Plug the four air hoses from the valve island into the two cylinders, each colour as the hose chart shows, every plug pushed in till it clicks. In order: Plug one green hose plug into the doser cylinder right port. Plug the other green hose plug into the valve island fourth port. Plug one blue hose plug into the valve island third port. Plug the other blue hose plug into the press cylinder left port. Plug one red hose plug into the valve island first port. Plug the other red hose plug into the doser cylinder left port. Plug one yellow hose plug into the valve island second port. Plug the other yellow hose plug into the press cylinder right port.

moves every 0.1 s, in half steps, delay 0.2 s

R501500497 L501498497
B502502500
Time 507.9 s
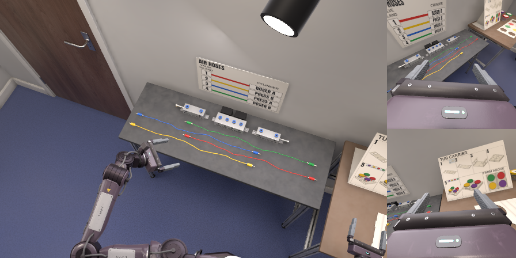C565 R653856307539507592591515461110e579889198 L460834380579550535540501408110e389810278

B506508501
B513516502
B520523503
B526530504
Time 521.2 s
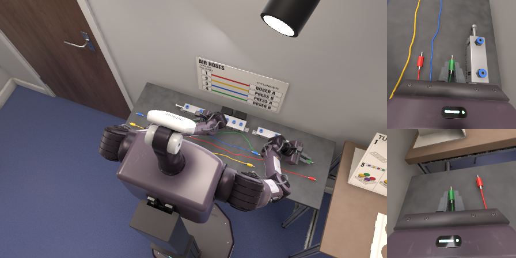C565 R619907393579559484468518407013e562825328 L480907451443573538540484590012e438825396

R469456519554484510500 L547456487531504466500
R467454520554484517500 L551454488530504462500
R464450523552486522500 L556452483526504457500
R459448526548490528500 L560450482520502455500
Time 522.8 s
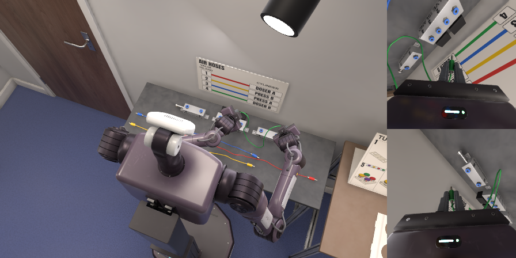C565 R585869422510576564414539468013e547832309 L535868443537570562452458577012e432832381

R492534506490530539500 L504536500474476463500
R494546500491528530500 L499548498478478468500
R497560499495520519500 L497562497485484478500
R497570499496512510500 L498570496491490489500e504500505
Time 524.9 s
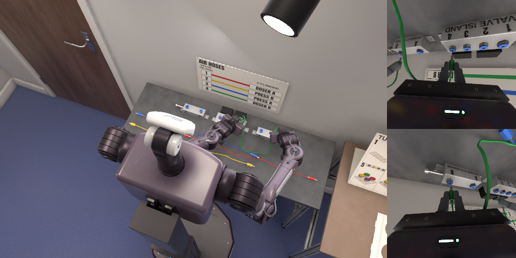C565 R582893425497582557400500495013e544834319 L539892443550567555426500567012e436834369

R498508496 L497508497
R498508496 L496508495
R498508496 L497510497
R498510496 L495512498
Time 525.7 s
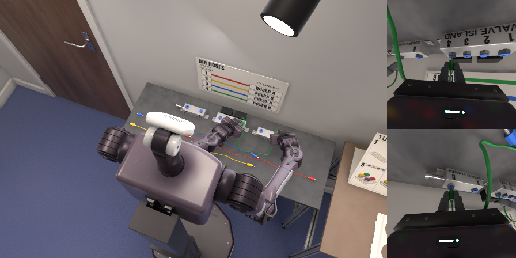C565 R583896425497582558400500495013e544833319 L539896443551565556426500567012e437834369

R499514498 L495514498497500503500
R499520498496500500500 L495520498495500504500
R498522496493500499500 L494526496495500504500
R500528496 L494528496493500505500e503498514
R500532494494502500500 L491532495e499500520
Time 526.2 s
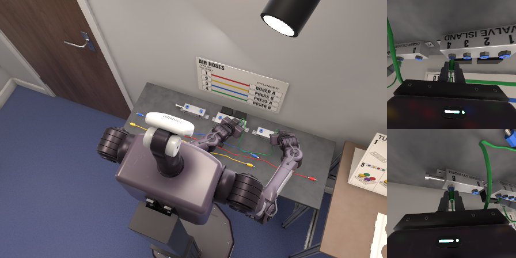C565 R583897425497582557400500495013e544833320 L539897443551565556426500567012e438833369

R500534494 L491536495494500507500e500500515
L491536495
R500528494 L491528495
R498518496494500500500 L494518496496500506500
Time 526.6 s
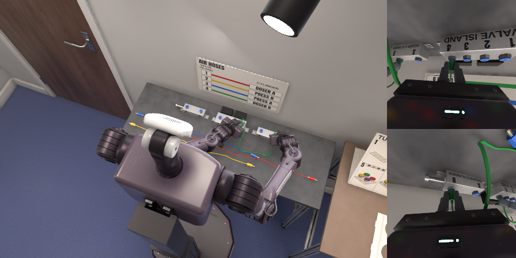C565 R583899425498582557400501495013e545833320 L539898443551565556426501567012e437833372

R499508498496500502500 L494506496497500503500
R499500498498500501500 L495500498498500501500
R498494501500500500500 L497494497500500500500
R498492501502502499500 L497492497
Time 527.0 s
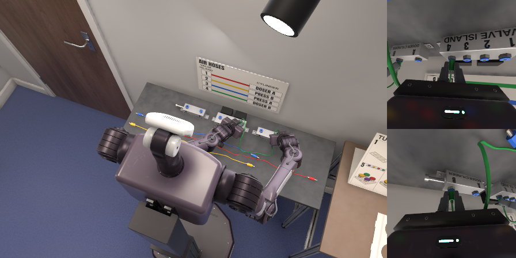C565 R583899425497582557400500495013e544834319 L539898443551566556426501567012e436834372

L497492499502500499500
hold
hold
R498496501502500499510 L497494499500500500510
R498498501500500500508 L497498499500500500509
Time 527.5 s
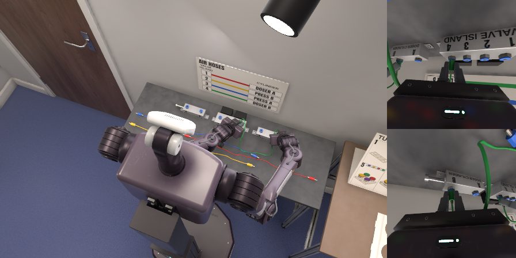C565 R583899425497582557400500495013e544834319 L539898443550566556426500567012e436834371

hold
hold
hold
hold
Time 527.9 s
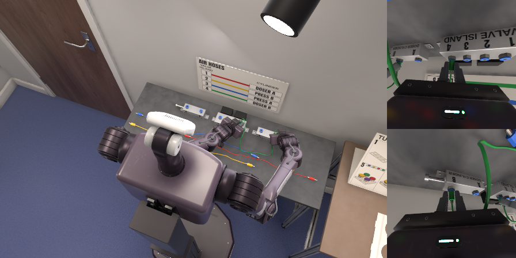C565 R583898425497582557400500495023e544834320 L539898443550566556426500567012e436834372

hold
hold
hold
R498494494 L494496496
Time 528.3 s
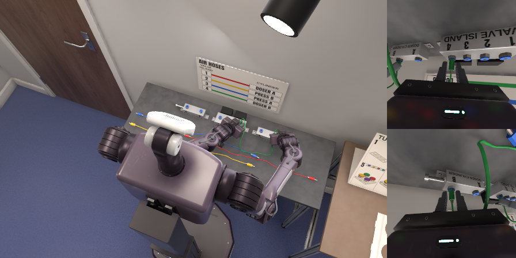C565 R583898425497582557400500495021e544834319 L539898443550566556426500567021e436834372

R499474477501498497500 L482476483
R500454459502496495500 L470454469503502503500
R499442451504488488500 L462444461511510511500
R497440450505478481500e500496452 L459442463519518520500
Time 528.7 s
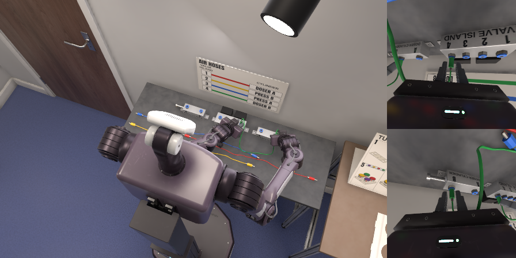C565 R583893421498582557400502494021e543834315 L536893440550566556426499567021e431835369

R491442452506472472500e499494444 L437442474527522528500
R484446457503470466503e500490437 L412446486530522531503
R472456473502474467500 L388460505526518531500
R465470488501480471505 L375476521522512528504
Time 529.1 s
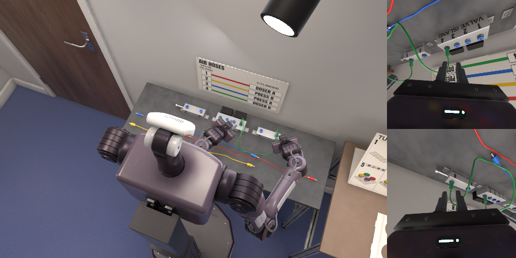C565 R582881410503580560406522475021e542832301 L523880434547565561440473575021e414836371

R463484500499484477500 L372488535520510527500e401470528
R467492505497486477500 L373498544517508525503e405462526
R471496508496488476500 L375504549517506525500e412458523
R468498507496488474504 L376510546518506529503
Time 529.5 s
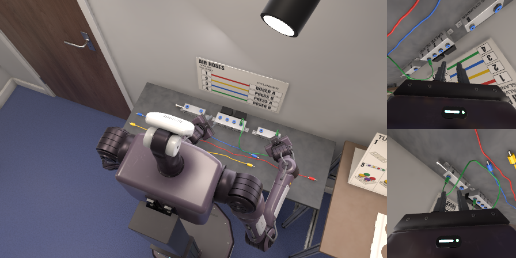C565 R574877409510579560416539463026e542830294 L495877441539564566454451574026e392829376

R466498506494488470500 L376512545519506535500
R466498506493488466500 L373514544519506542500
R465498504488488461500 L373518544517502547500
R467500503483488459503 L376522540515500552504
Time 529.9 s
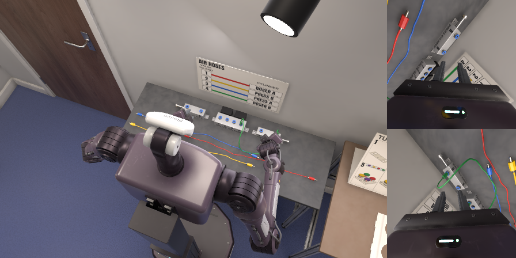C565 R567876411523578558431555453030e548827290 L468879451526563574473432568029e376819380

R472506501483492464500e568484554 L393520535510500550500
R478512498483496468500e557488572 L410518528506498547500
R479516496481496469500e553486593 L419518523504496546500
R482520492477498471500e546484611 L426518520499494544500
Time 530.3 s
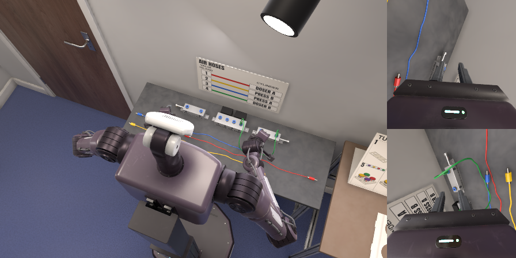C565 R561878412540577550451564441033e564823300 L444884459502562579501421562033e372814384

R480522493475500471500e531484623 L431518517496494543500
R480526493471500471500e515480637 L433520515491492547500
R480530493466502471500e499476639 L433522515488490550500
R484532492463504472500e477484622 L436524513482490551500
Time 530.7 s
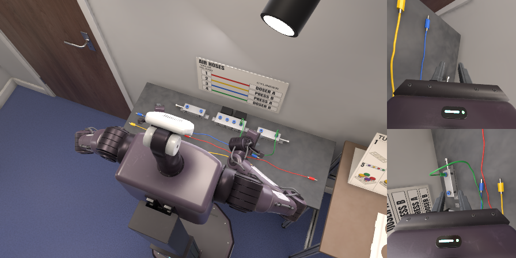C565 R557883411557574536466561428033e571818326 L428889464478561576525428565033e375815387

R486534493459506474500e455500590 L439524510476488551500
R486536493454510478500 L447522507470486547500
R488534492451512481500 L452522505466484544500
R490536491449512486500 L457524500462484539500
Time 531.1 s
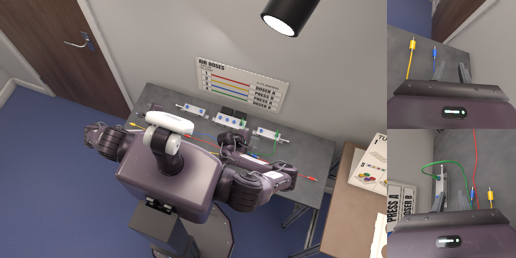C565 R555891410573568511473542413033e563817347 L415894467449559562542454578033e384817395

R493536494449514491500 L465522499460484534500
R495532493455514495500 L473518498463486526500
R498526494462512498500 L481514495468488517500
R500516494478508500500 L490506496480492508500
